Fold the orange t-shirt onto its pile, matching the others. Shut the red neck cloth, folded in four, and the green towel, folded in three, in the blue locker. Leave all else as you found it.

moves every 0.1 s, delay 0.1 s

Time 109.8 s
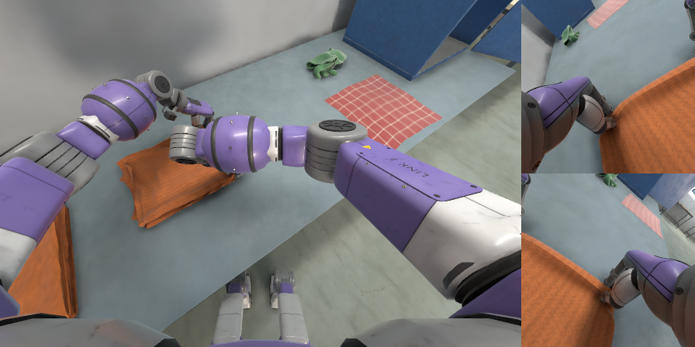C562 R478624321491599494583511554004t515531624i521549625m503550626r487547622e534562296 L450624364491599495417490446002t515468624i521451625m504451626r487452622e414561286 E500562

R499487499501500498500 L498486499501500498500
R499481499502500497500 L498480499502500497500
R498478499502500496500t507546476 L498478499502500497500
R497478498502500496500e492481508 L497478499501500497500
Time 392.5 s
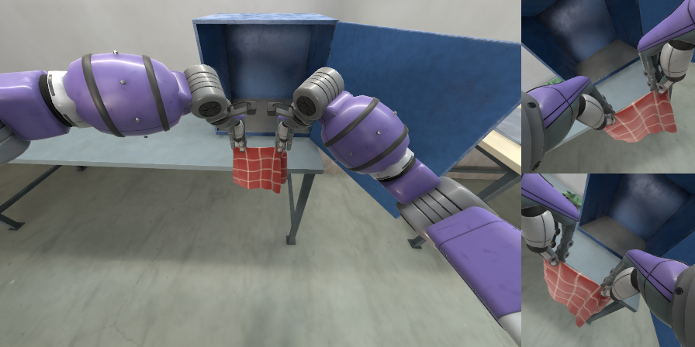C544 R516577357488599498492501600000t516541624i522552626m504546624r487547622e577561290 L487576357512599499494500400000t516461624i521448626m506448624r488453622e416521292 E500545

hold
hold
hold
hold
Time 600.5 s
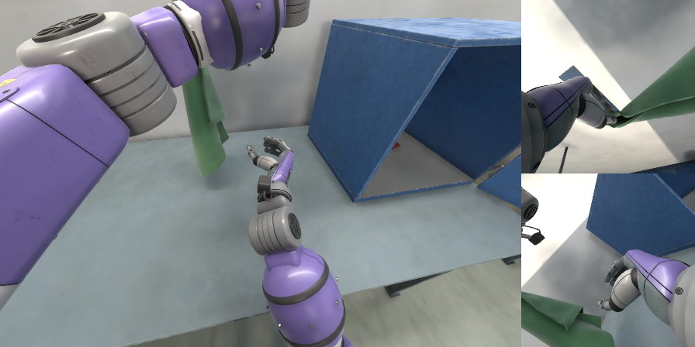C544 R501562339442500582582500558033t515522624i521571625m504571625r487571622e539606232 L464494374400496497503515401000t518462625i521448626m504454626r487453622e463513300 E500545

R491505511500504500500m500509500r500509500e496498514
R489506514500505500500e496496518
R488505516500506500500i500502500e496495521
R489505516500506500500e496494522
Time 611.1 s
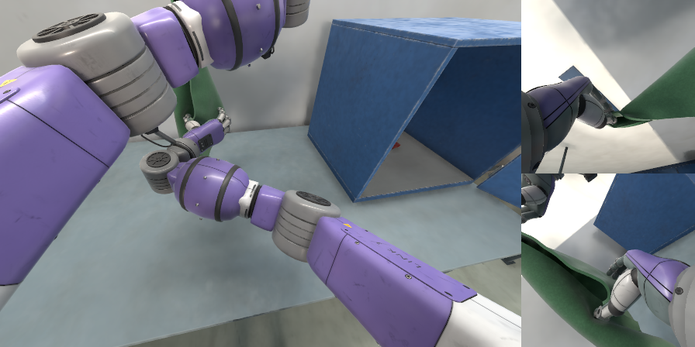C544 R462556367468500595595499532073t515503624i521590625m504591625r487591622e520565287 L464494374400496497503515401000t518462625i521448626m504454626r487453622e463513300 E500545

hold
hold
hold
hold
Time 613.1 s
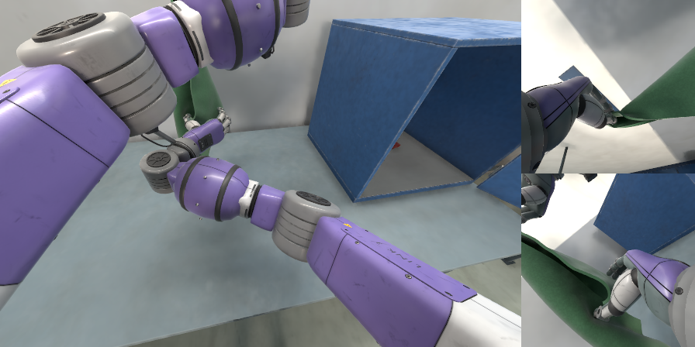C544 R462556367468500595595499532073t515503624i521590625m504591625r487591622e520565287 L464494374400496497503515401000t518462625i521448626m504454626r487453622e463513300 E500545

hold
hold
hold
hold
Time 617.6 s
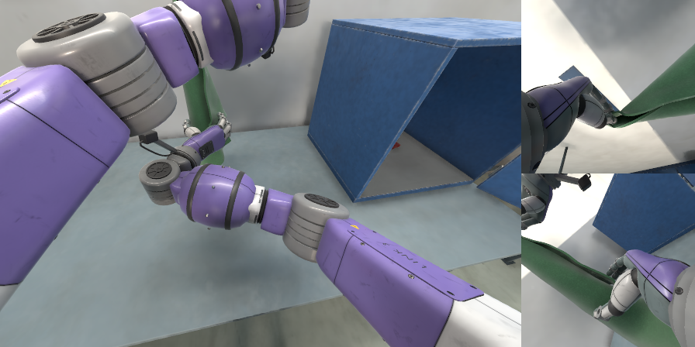C544 R463557361465500594594500535073t515503624i521590625m504591625r487591622e525567287 L464494374400496497503515401000t518462625i521448626m504454626r487453622e463513300 E500545

hold
hold
hold
hold
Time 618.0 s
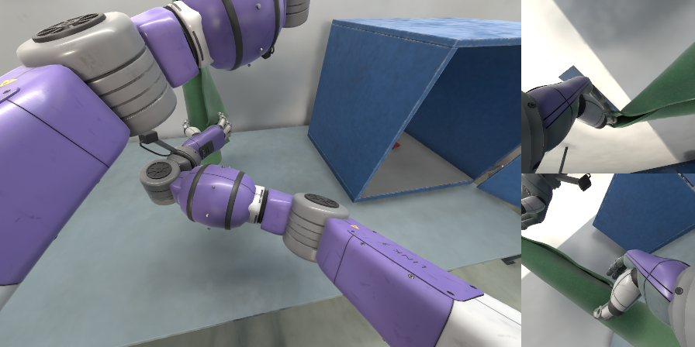C544 R463557361465500594594500535073t515503624i521590625m504591625r487591622e525567287 L464494374400496497503515401000t518462625i521448626m504454626r487453622e463513300 E500545

hold
hold
hold
hold
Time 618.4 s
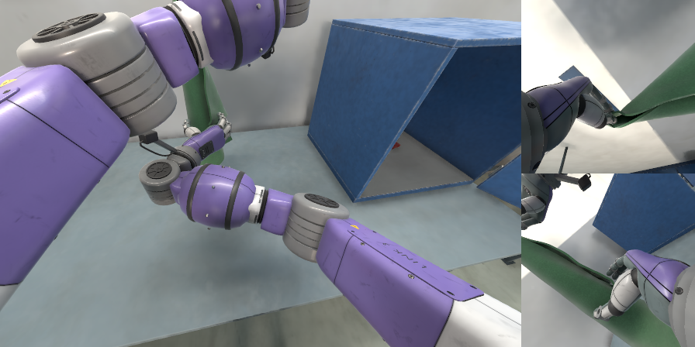C544 R463557361465500594594500535073t515503624i521590625m504591625r487591622e525567287 L464494374400496497503515401000t518462625i521448626m504454626r487453622e463513300 E500545

hold
hold
hold
hold
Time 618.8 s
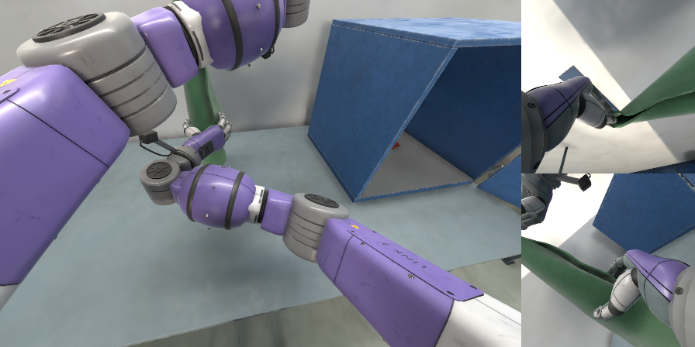C544 R463557361465500594594500535073t515503624i521590625m504591625r487591622e525567287 L464494374400496497503515401000t518462625i521448626m504454626r487453622e463513300 E500545

hold
hold
hold
hold
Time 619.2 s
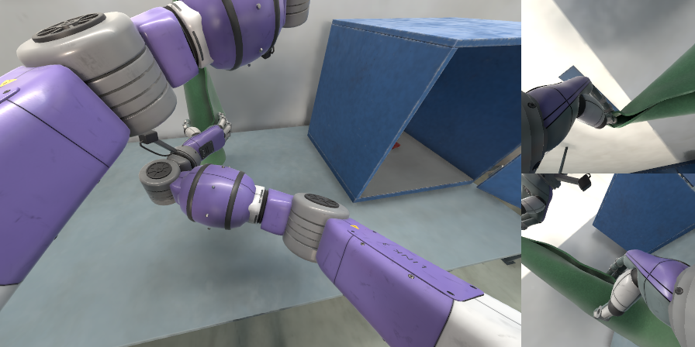C544 R463557361465500594594500535073t515503624i521590625m504591625r487591622e525567287 L464494374400496497503515401000t518462625i521448626m504454626r487453622e463513300 E500545

hold
hold
hold
hold
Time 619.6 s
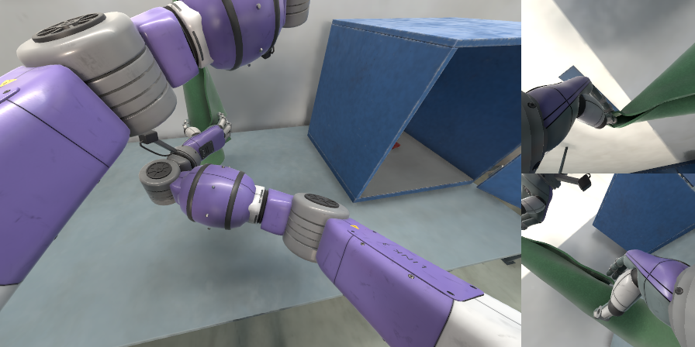C544 R463557361465500594594500535073t515503624i521590625m504591625r487591622e525567287 L464494374400496497503515401000t518462625i521448626m504454626r487453622e463513300 E500545

hold
hold
hold
hold
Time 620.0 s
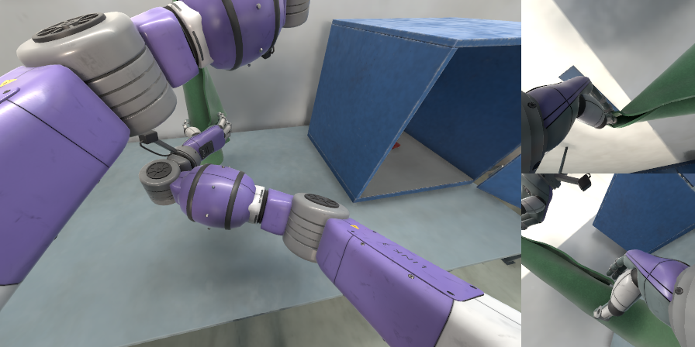C544 R463557361465500594594500535073t515503624i521590625m504591625r487591622e525567287 L464494374400496497503515401000t518462625i521448626m504454626r487453622e463513300 E500545

hold
hold
hold
hold
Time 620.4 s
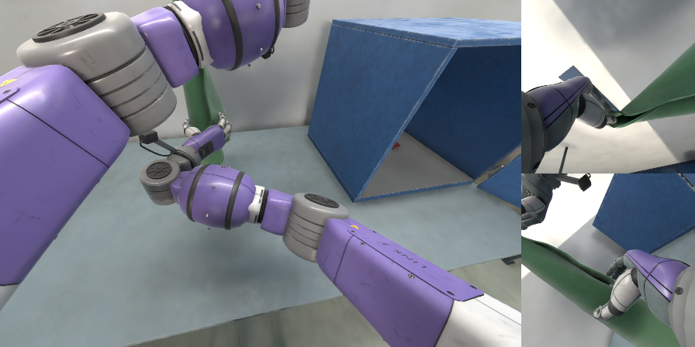C544 R463557361465500594594500535073t515503624i521590625m504591625r487591622e525567287 L464494374400496497503515401000t518462625i521448626m504454626r487453622e463513300 E500545

hold
hold
hold
hold
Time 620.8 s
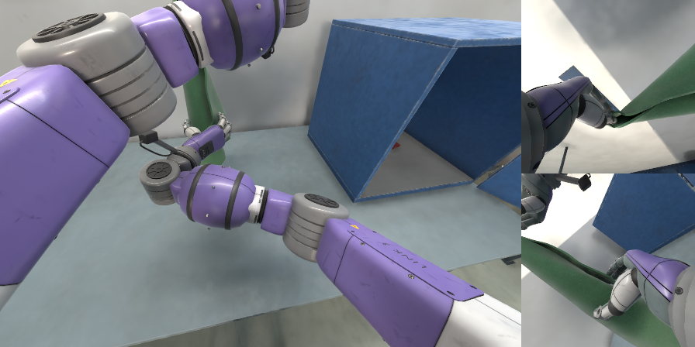C544 R463557361465500594594500535073t515503624i521590625m504591625r487591622e525567287 L464494374400496497503515401000t518462625i521448626m504454626r487453622e463513300 E500545

hold
hold
hold
hold
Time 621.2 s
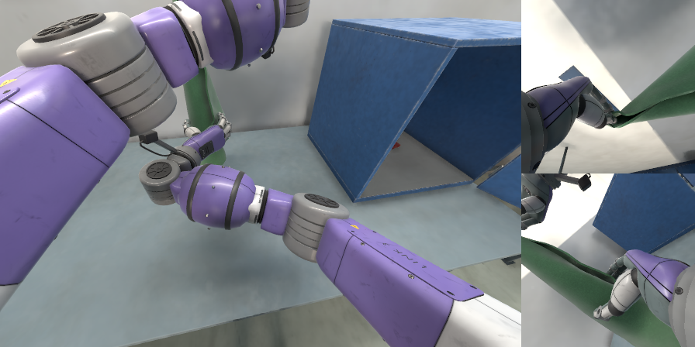C544 R463557361465500594594500535073t515503624i521590625m504591625r487591622e525567287 L464494374400496497503515401000t518462625i521448626m504454626r487453622e463513300 E500545

hold
hold
hold
hold
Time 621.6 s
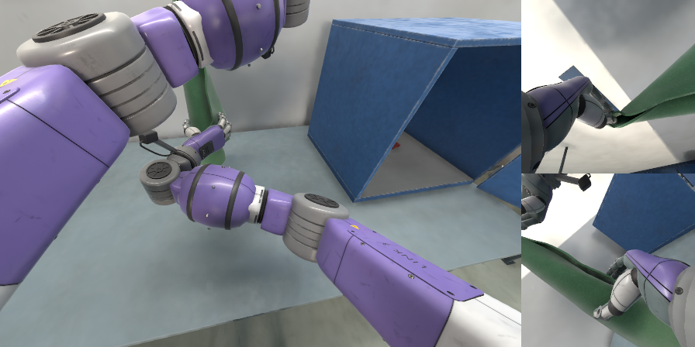C544 R463557361465500594594500535073t515503624i521590625m504591625r487591622e525567287 L464494374400496497503515401000t518462625i521448626m504454626r487453622e463513300 E500545

hold
hold
hold
hold
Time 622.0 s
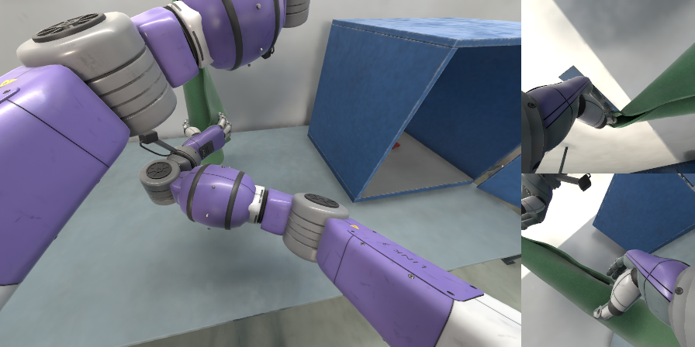C544 R463557361465500594594500535073t515503624i521590625m504591625r487591622e525567287 L464494374400496497503515401000t518462625i521448626m504454626r487453622e463513300 E500545

hold
hold
hold
R502499497
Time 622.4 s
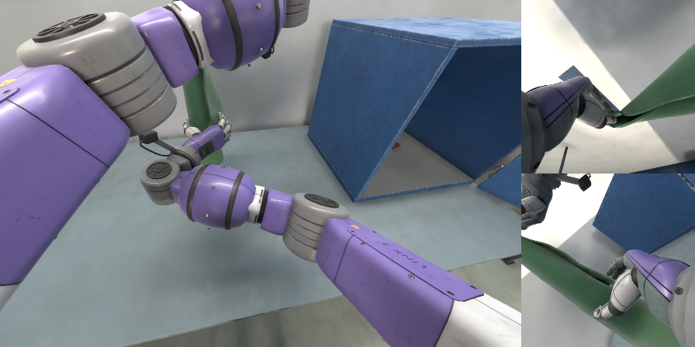C544 R463557361465500594594500535073t515503624i521590625m504591625r487591622e525567287 L464494374400496497503515401000t518462625i521448626m504454626r487453622e463513300 E500545

R504498495e506497504
R506497493e509495506
R507496492501501500500e509497505
R509496493e508500503
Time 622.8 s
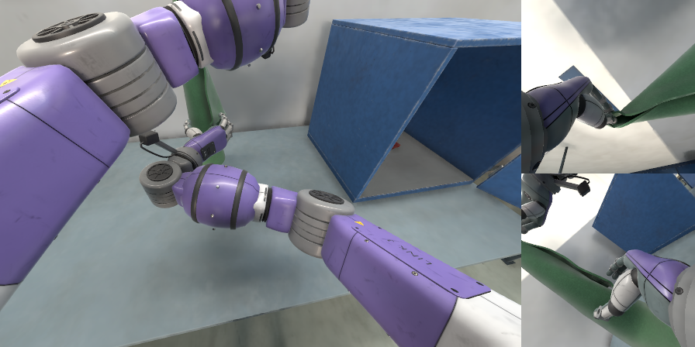C544 R465556358465500594594500535073t515503624i521590625m504591625r487591622e527566289 L464494374400496497503515401000t518462625i521448626m504454626r487453622e463513300 E500545

R509497494500502500500e508500502
R511497496
R512498499500502500500
R511498501500502500500
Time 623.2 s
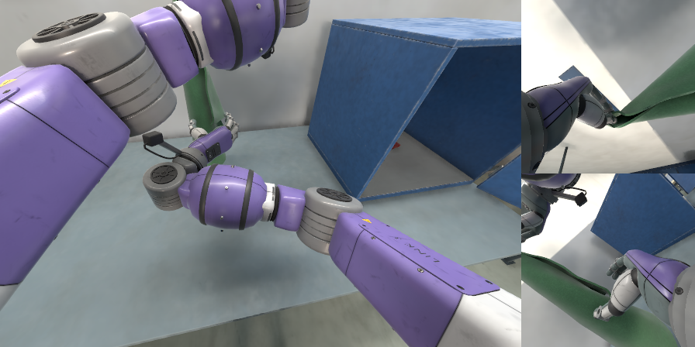C544 R469555356467500595595500533073t515503624i521590625m504591625r487591622e531566290 L464494374400496497503515401000t518462625i521448626m504454626r487453622e463513300 E500545

R508499501
R504500501500501500500
hold
hold
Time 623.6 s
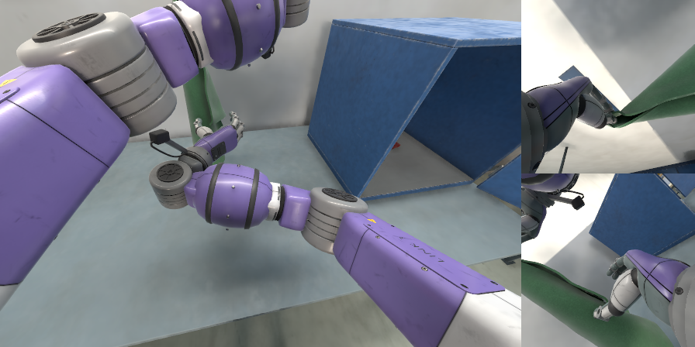C544 R472554357469500595595500531073t515503624i521590625m504591625r487591622e533567290 L464494374400496497503515401000t518462625i521448626m504454626r487453622e463513300 E500545

hold
hold
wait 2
R501499501500501500500t500507500i500494500m500494500r500494500
R501499502500502500500t500512500i500488500m500489500r500489500
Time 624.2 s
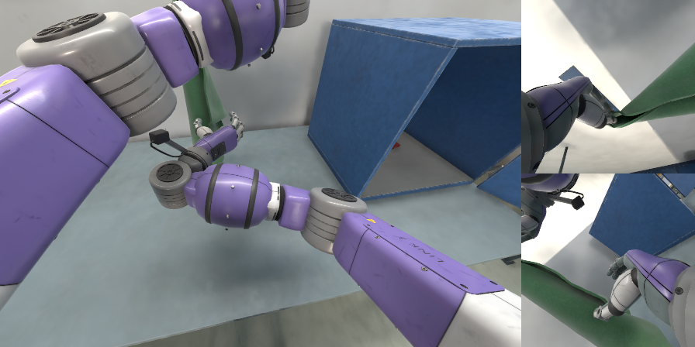C544 R472554357469500595595500531073t515503624i521590625m504591625r487591622e533567290 L464494374400496497503515401000t518462625i521448626m504454626r487453622e463513300 E500545

R501499503500502500500t500512500i500488500m500488500r500488500
R501499503500502500500t500511500i500494500m500497500r500494500
Rt500499500m500499500r500499500
Rt500501500i500498500m500499500r500499500
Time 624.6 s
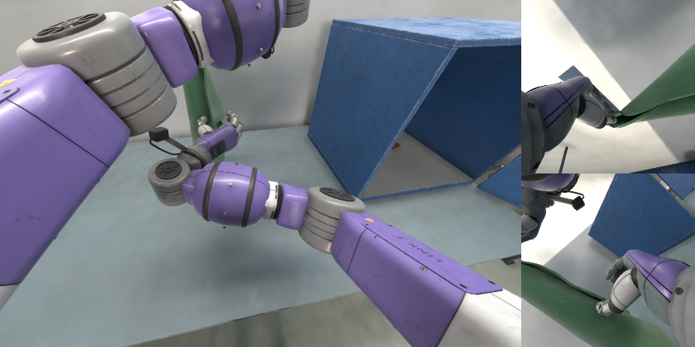C544 R473554358472500596596500528049t515515624i521578625m504580625r487580622e532566290 L464494374400496497503515401000t518462625i521448626m504454626r487453622e463513300 E500545

Rt501515498i500489499m500493499
Rt500501500i500499500m500498500
Rm500499500
hold
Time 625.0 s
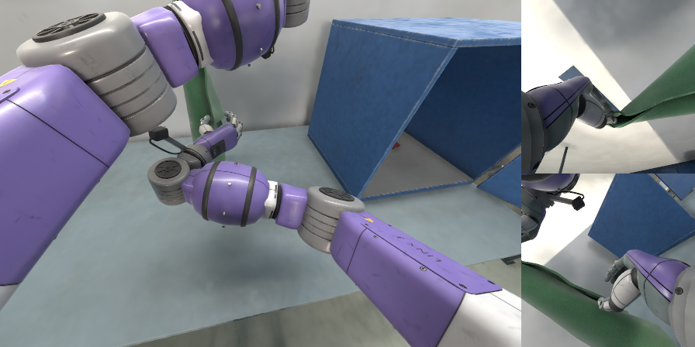C544 R473554358472500596596500528035t516524624i521572625m504576625r487579622e532566290 L464494374400496497503515401000t518462625i521448626m504454626r487453622e463513300 E500545

hold
Rt500499500i500501500
R500500501
R499500503
R498500505
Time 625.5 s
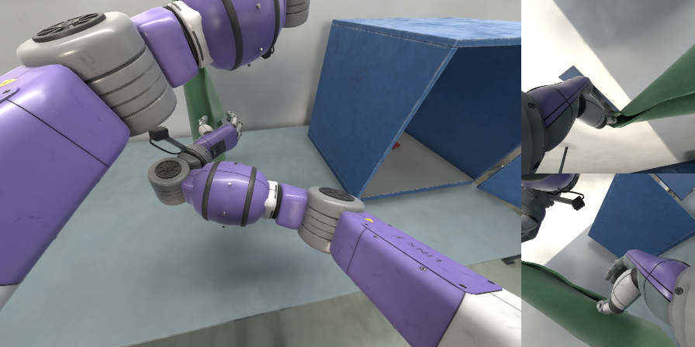C544 R473554358472500596596500528047t515516624i521577625m504577625r487579622e532566290 L464494374400496497503515401000t518462625i521448626m504454626r487453622e463513300 E500545

R498500507
R499500510500501500500
R499500510
R500500510
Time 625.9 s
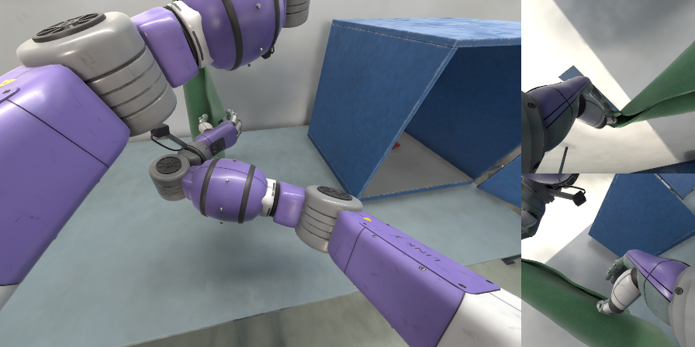C544 R472554361473500596596500527047t515516624i521578625m504577625r487579622e530565290 L464494374400496497503515401000t518462625i521448626m504454626r487453622e463513300 E500545

R502500509
R503500509500501499500
R505501509
R506500508500501500500
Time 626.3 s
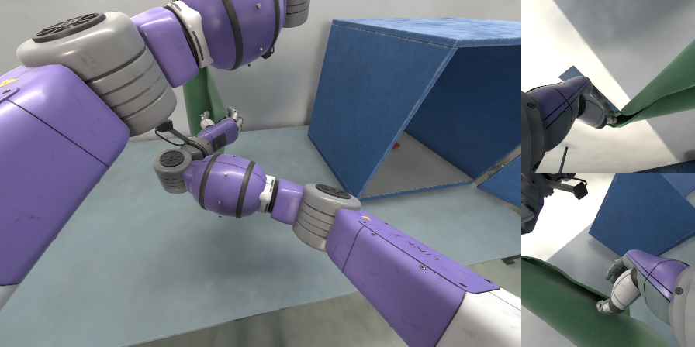C544 R473554365474500597597500526047t515516624i521578625m504577625r487579622e529564291 L464494374400496497503515401000t518462625i521448626m504454626r487453622e463513300 E500545

R508500507500502500500
R508501506
R506501504500501500500
R505501503
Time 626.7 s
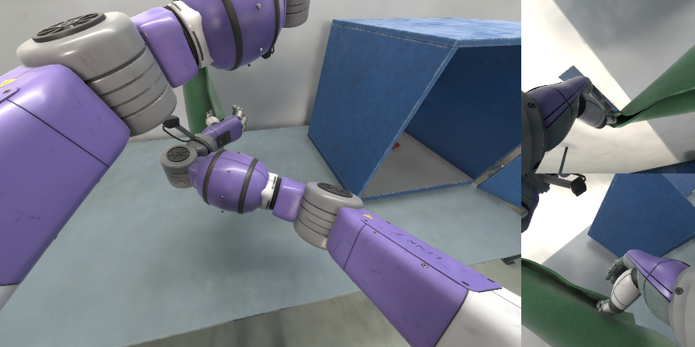C544 R476554369476500597597499524047t515516624i521578625m504577625r487579622e530564291 L464494374400496497503515401000t518462625i521448626m504454626r487453622e463513300 E500545

hold
hold
hold
hold
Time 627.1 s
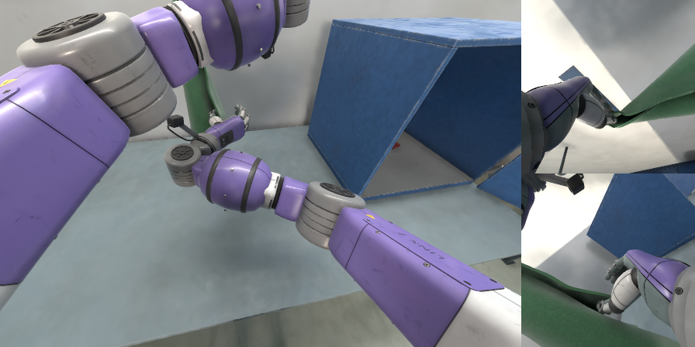C544 R477555369476500597597499524047t515516624i521578625m504577625r487579622e531564291 L464494374400496497503515401000t518462625i521448626m504454626r487453622e463513300 E500545

hold
hold
hold
hold
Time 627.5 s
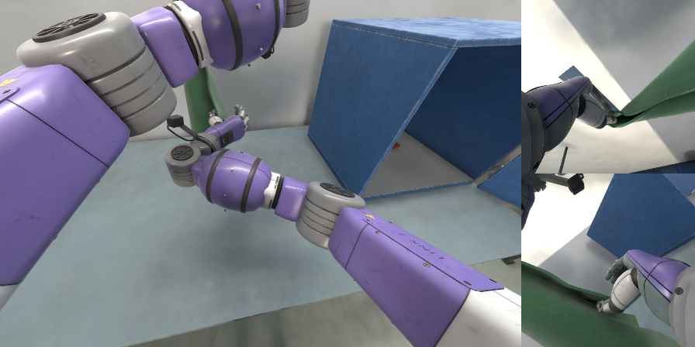C544 R477555369476500597597499524047t515516624i521578625m504577625r487579622e531564291 L464494374400496497503515401000t518462625i521448626m504454626r487453622e463513300 E500545

hold
hold
hold
hold
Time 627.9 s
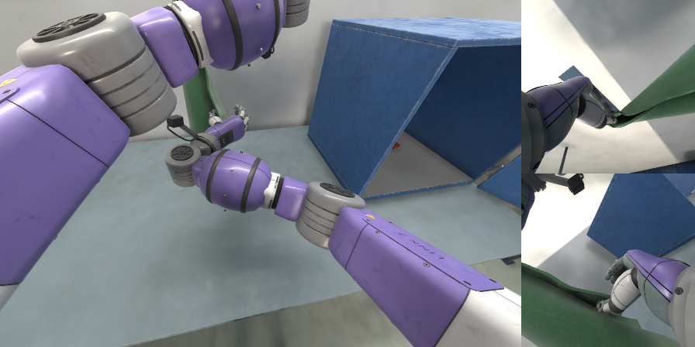C544 R477555369476500597597499524047t515516624i521578625m504577625r487579622e531564291 L464494374400496497503515401000t518462625i521448626m504454626r487453622e463513300 E500545

hold
hold
hold
hold
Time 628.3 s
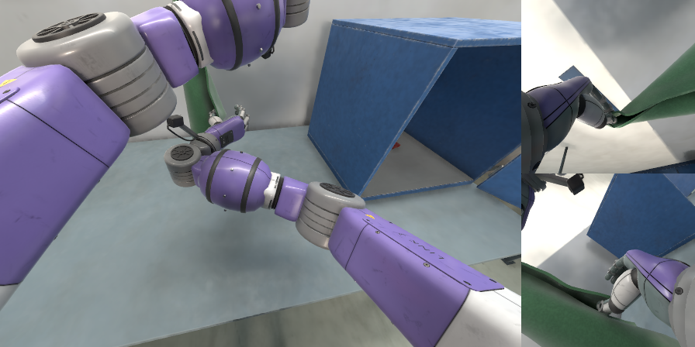C544 R477555369476500597597499524047t515516624i521578625m504577625r487579622e531564291 L464494374400496497503515401000t518462625i521448626m504454626r487453622e463513300 E500545

hold
hold
hold
hold
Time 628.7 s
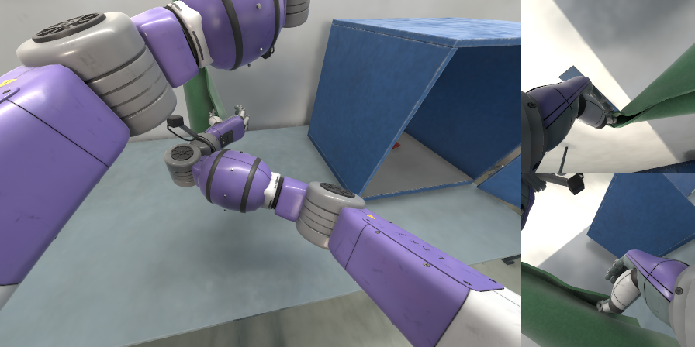C544 R477555369476500597597499524047t515516624i521578625m504577625r487579622e531564291 L464494374400496497503515401000t518462625i521448626m504454626r487453622e463513300 E500545

hold
hold
hold
hold
